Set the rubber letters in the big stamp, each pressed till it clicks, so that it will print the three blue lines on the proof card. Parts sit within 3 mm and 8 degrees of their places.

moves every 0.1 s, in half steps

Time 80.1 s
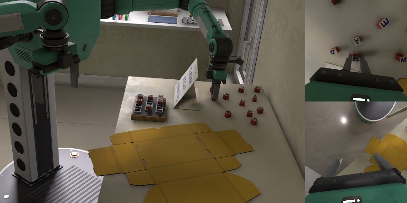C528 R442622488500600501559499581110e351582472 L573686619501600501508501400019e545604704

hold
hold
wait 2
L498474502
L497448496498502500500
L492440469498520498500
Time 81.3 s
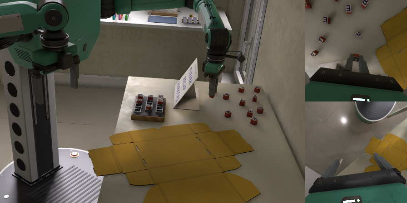C528 R442622488500600501559499581110e351582472 L564668588504600495451498413019e551597685

L415482404494570491500e510492423
L398488429496572491500e506492434
L383492460498572488500e503492459
L372498491498572488500e500492478
L369504520498566488500e499494492
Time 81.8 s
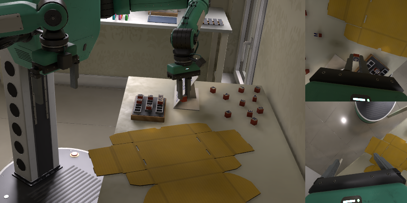C528 R442622488500600501559499581110e351582472 L533666575510599488407505464019e552595670

L373506541498560490500
L390512553501552492500
L408518553501544492500
L435520542501530494500
L458518528501518496500
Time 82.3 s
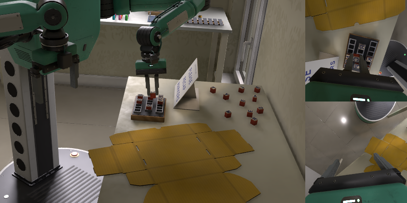C528 R441622488500600501559499581110e351582472 L508670587512598483401513504019e552596671

L480512514502508500500
hold
L498500502500500500500
hold
L500498502
L500500502
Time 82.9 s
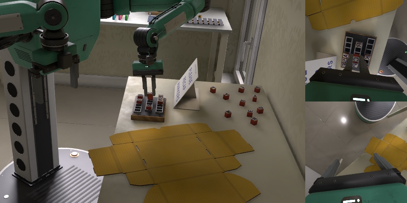C528 R442622488500600501559499581110e351582472 L506672588512598484401513506019e552597670

L500514502
L498528502
L500526500
L500516500
L497506505
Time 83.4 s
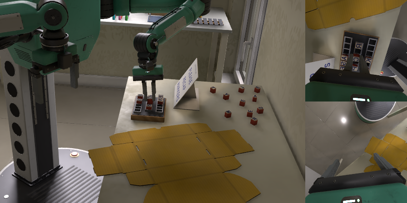C528 R442622488500600501559499581110e351582472 L507677587512598484401513506019e552600669

L495502507
L497502505505500505500e499492492
L498502502514500510500e501488486
L500504500521500514500
L502510498523500516500
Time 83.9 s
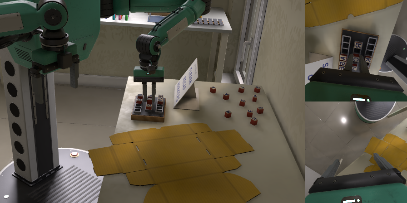C528 R442622488500600501559499581110e351582472 L506678588505600493400506507019e552599666

L502520498514500510500
L500528500503500504500
L500530502
L500532502
L500516502
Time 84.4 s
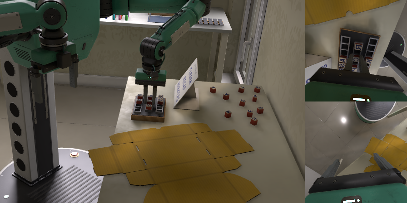C528 R441622488500600501559499581110e351581472 L506680588501600499400501507019e552600664

L500500502
L500496502
hold
L498494502
hold
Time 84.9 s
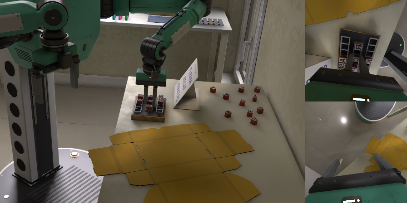C528 R442622488500600501559499581110e351582472 L506680588500600499400500507019e552600664

hold
L498498502
hold
hold
hold
L500498502500500500512
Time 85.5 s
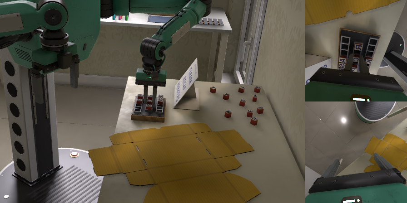C528 R442622488500600501559499581110e351582472 L506680588500600499400500507019e552600664

hold
hold
hold
L498496502
L498478502
L500454502500498500500
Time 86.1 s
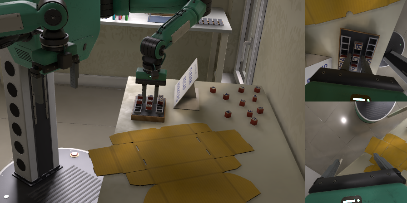C528 R442622488500600501559499581110e351582472 L506678588500600499400500507031e552599665

L523450492500470500500
L551460480500434500500
L581474475500416502500e499488514
L603482473500412502500e499490514
L616486477500412500500e498494513
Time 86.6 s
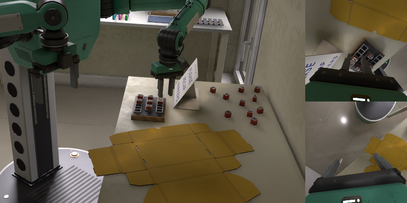C528 R442622488500600501559499581110e351582472 L523668582500600500413499450031e552594669

L619490484500412498500
L621494496500412498500
L621498506500412500500
L621502517500412500500e500502512
L619504529500414498500
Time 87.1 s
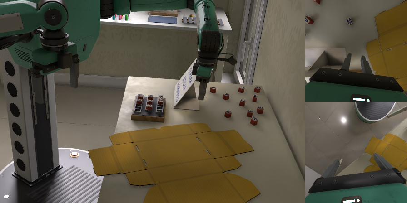C528 R442622488500600501559499581110e351582472 L557667582499600500481500402031e552595673

L615506542500414498500
L611510553500414500500
L605512564500416500500e498510525
L600518571500414498500e497506527
L591522573500420498500e498512523
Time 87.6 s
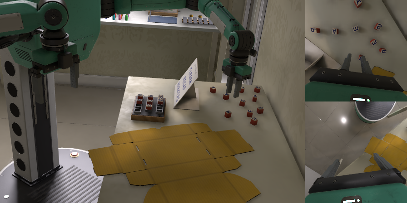C528 R442622488500600501559499581110e351582472 L588671597500600499560500420031e551597681

L576528571502426500500e497514519
L552532553502444500500
L531534535500466498500
L513522518500484498500
hold
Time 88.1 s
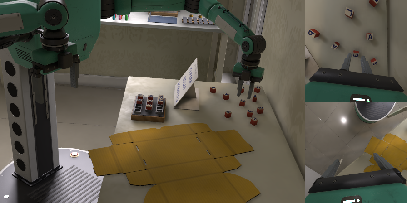C528 R442622488500600501559499581110e351582472 L601679610500600500589500454031e551601685

hold
hold
hold
L498514502
L496528503
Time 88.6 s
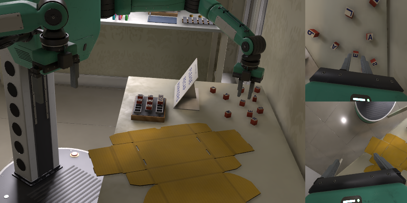C528 R442622488500600501559499581110e351582472 L601680610500600500589500454031e551602685

L496530503
L498522500
L498510500
hold
L498498502
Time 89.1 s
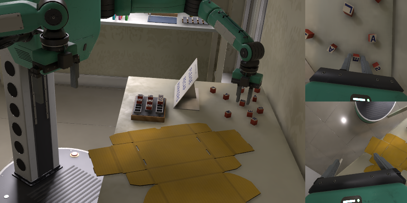C528 R442622488500600501559499581110e351582472 L601685610500600500589500454031e551604684

L498498502500500500469
hold
hold
hold
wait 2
L498474500
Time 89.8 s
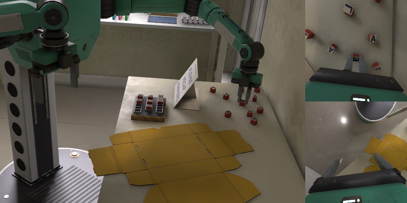C528 R442622488500600501559499581110e351582472 L601685610500600500589500454019e551604684

L495448497500498500500
L482438479502494502500e501472486
L462442456505490503500e504470467
L436452430507488503500e506474452
L415464414507486505500e505478440
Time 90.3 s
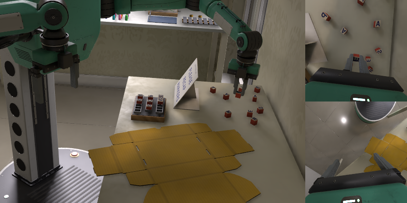C528 R442622488500600501559499581110e351582472 L590671598498600503592503462019e551597680

L401472414507484505500e503482440
L391478424507484505500e502486443
L381484440507484505500e501488449
L374490454507486505500e499486460
L368494469505486503500
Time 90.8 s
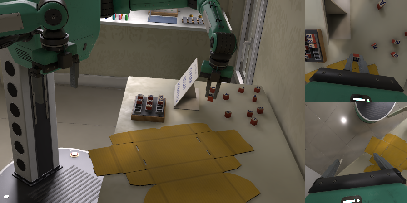C528 R442622488500600501559499581110e351582472 L558666580494599510597508476019e552592666

L363498486507484503500
L365504504507484505500
L369508518507486505500e499498486
L385512525505488505500e498492488
L403516528505490503500e501502492
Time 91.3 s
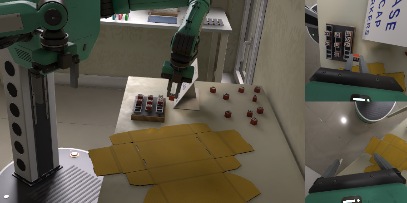C528 R441622488500600501559499581110e351582472 L524669582490598514599511490019e551590661

L431520525505492503500e500508490
L458520516502494502500e500508490
L481512509e502512498
Le500504500
hold
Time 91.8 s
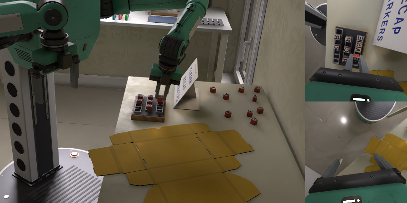C528 R442622488500600501559499581110e351582472 L516672585489598516599512494019e551592660

hold
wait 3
L501500504
hold
hold
hold
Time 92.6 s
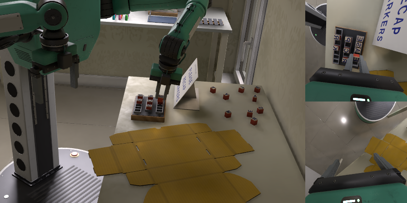C528 R442622488500600501559499581110e351582472 L516672585489598516599512494019e551592660

L499514504502500500500
L499526504
L501524504
L500516502
L500508500500500500500
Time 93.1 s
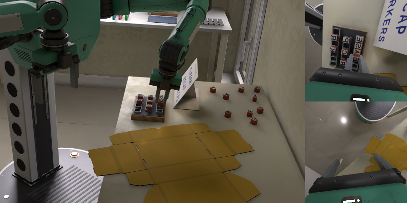C528 R442622488500600501559499581110e351582472 L516677585489598517599512494019e552594659

L502504500
L504502497493500495500
L504506497486500490500
L501508504479500486500
L497510507477500484500
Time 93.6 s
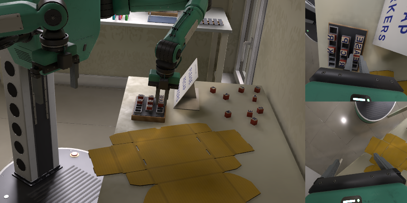C528 R442622488500600501559499581110e351582472 L517679585497600505600503493019e552595663

L495520507486500488500
L495530507
L495538507
L497534505
L497518505e501506494
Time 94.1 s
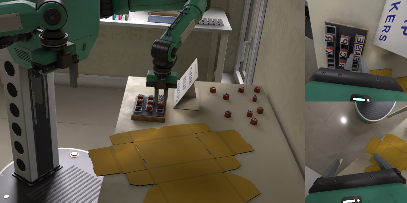C528 R441622488500600501559499581110e351582472 L517680585502600500600498492019e552595665

L497500505e499494496
L497498505
L497496505
hold
hold
hold
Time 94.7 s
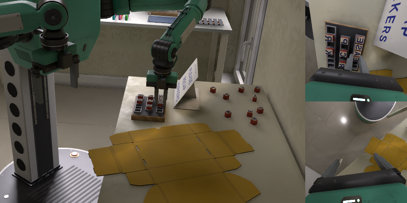C528 R442622488500600501559499581110e351582472 L516680585501600501600499493019e552594665

L498496502500500502512
hold
hold
hold
L500496502
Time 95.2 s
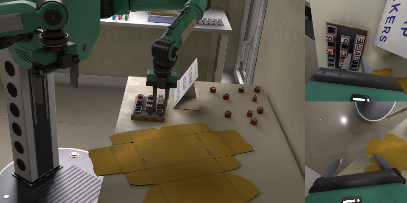C528 R441622488500600501559499581110e351582472 L516679585500600501600500493031e552594665

L500476502
L504452501
L531448501500490500500
L565458500500478500500
L602472500500474500500e498490533
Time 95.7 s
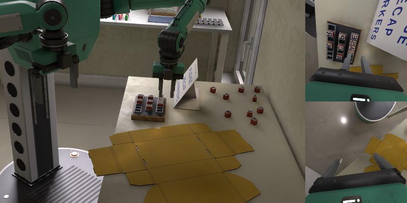C528 R441622488500600501559499581110e351582472 L524669585500600501600500501031e551590670

L626484499500472500500e499498527
L634494500500472500500e500504520
L636502500500474498500e501512506
L634510498500474498500e503516493
L628520499500474498500e504520479
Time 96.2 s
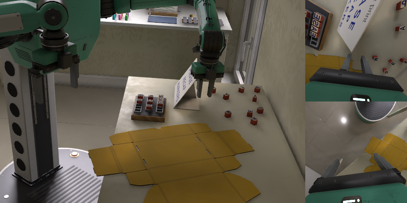C528 R442622488500600501559499581110e351582472 L560668585499600501596500526031e551592674

L612530500500478498500e504524477
L589538500500480498500e505528471
L557540500500486498500e504526475
L528536499500494498500e502520479
L510522500500498498500
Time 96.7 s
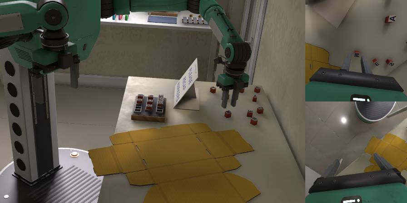C528 R442622488500600501559499581110e351582472 L581678585499600501591500541031e552598669

hold
hold
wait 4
L498498500
hold
hold
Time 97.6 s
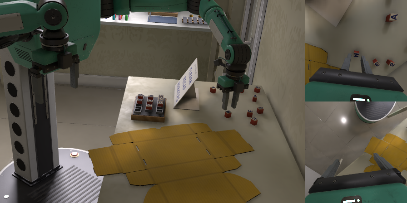C528 R442622488500600501559499581110e351582472 L581679584500600501591500541031e552598668

hold
L498512502500496500500
L497526505498492500500
L497530505
L499522504
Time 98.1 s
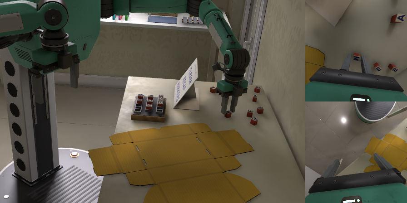C528 R442622488500600501559499581110e351582472 L581684585500600500590500544031e552600669

L500512502
hold
L498498500
L498498500500500498469
hold
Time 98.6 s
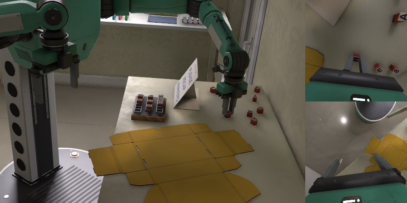C528 R442622488500600501559499581110e351582472 L581686585500600500590499544019e552601668

hold
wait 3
L498472502
L494446501500502500500
L469436499502508502500e498466500
L436438495507516505500
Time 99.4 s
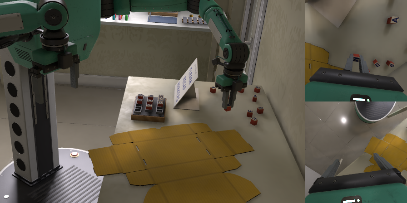C528 R442622488500600501559499581110e351582472 L579677584500600501591500542019e552597670

L401448490507522507500
L374462487507524507500
L361474487507524507500e498480478
L355480486506524509500e498482466
L353490484506522509500e498488456
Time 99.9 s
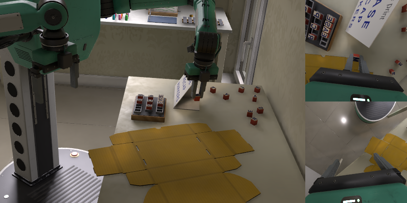C528 R442622488500600501559499581110e351582472 L545667580495600508598503521019e551590666

L355496486505522507500e496492444
L357500485506522509500
L359504485506522509500
L374510488506520509500
L393516491504518509500
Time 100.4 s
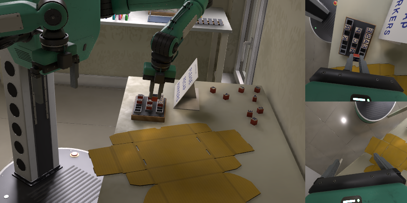C528 R441622488500600501559499581110e351582472 L507668576491598515600509501019e550589649

L422522494501512508500e490512447
L453522496501508504500e494508465
L480514500e496512480
L494504501
hold
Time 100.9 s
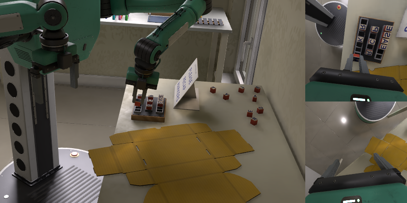C528 R442622488500600501559499581110e351582472 L495672574489598517599512494019e548592641

hold
L501514504
L501528504
L501524504
L500514502
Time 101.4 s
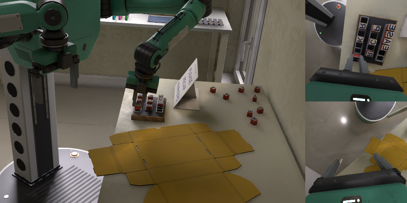C528 R442622488500600501559499581110e351582472 L495676575489598517599513494019e549594640

L502506500
L502502500498502500500
L502502500493502495500
L502502500486500490500
L500506502481500485500
